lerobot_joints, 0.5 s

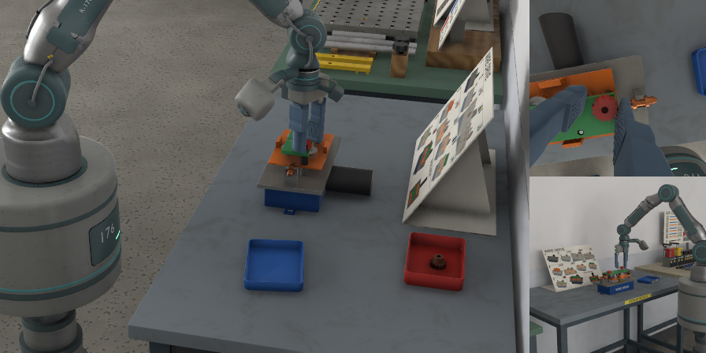R joints -20 28 104 0 47 -135, 528 186 146, 0 0 -100, -42 -91 0, 40. Torso joints 208. Base. Camera 867 -1450 941, -22 86 -46, 97 25 2
{"j1.pos": -20.5, "j2.pos": 28.5, "j3.pos": 104.4, "j4.pos": 0.0, "j5.pos": 47.2, "j6.pos": -134.8, "grip.pos": 44, "t1.pos": 208.4, "forward.pos": 0.0, "left.pos": 0.0, "turn_left.pos": 0.0}

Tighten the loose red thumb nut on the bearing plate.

{"j1.pos": -20.5, "j2.pos": 29.4, "j3.pos": 103.0, "j4.pos": -0.4, "j5.pos": 47.7, "j6.pos": -165.9, "grip.pos": 0, "t1.pos": 208.4, "forward.pos": 0.0, "left.pos": -0.2, "turn_left.pos": 0.0}
